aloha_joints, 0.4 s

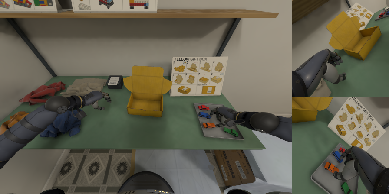R joints 23 100 -50 127 43 -30 56, 426 -393 81, 9 1 -100, 99 9 9, 31, tips 15 15 124, 15 79 125, 6 44 74, -10 40 66, -21 39 59. L joints 13 63 -16 124 64 -47 4, 499 237 132, 27 -19 -94, -77 54 -34, 36, tips 15 -21 124, 21 -73 126, 4 -72 125, -12 -73 121, -28 -75 110. Torso joints 661. Base. Head 0 46. Camera 131 0 575, 70 0 -72, 0 -100 0
[0.231, 1.097, -0.278, 2.164, 1.108, -0.820, 0.076, 0.38, 0.015, -0.021, 0.124, 0.021, -0.073, 0.126, 0.004, -0.072, 0.125, -0.012, -0.073, 0.121, -0.028, -0.075, 0.110, 0.395, 1.754, -0.866, 2.220, 0.744, -0.523, 0.983, 0.32, 0.015, 0.015, 0.124, 0.015, 0.079, 0.125, 0.006, 0.044, 0.074, -0.010, 0.040, 0.066, -0.021, 0.039, 0.059, 0.661, 0.000, 0.000, 0.000, 0.001, 0.799]

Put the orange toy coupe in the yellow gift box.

[0.227, 1.100, -0.275, 2.165, 1.110, -0.817, 0.075, 0.38, 0.015, -0.021, 0.124, 0.020, -0.072, 0.126, 0.004, -0.072, 0.125, -0.012, -0.073, 0.122, -0.028, -0.075, 0.110, 0.377, 1.647, -0.945, 2.160, 0.536, -0.543, 1.121, 0.32, 0.015, 0.015, 0.124, 0.015, 0.078, 0.125, 0.006, 0.044, 0.074, -0.010, 0.041, 0.066, -0.021, 0.039, 0.059, 0.661, 0.000, 0.000, 0.000, 0.002, 0.799]
